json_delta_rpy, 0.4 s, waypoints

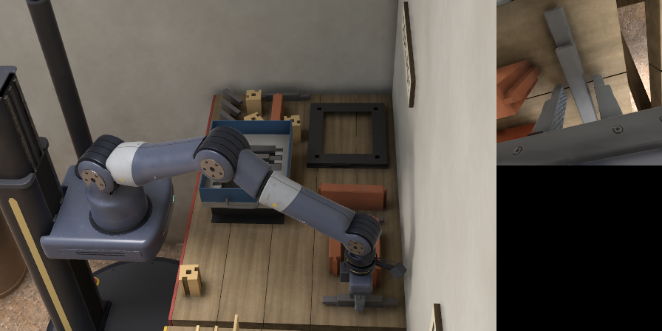R 672 -220 23, 0 0 -100, 1 -100 0, 36. Base. Camera 642 -1259 1465, -13 71 -69, 99 11 -8

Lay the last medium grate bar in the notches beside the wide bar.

{"arm": {"position": {"x": 0.0, "y": -0.3, "z": -0.4}, "rotation": {"roll": 0.0, "pitch": -0.1, "yaw": 0.0}, "grip": 0.00}, "base": {"forward": 0.0, "left": 0.1, "turn_left": 0.0}}
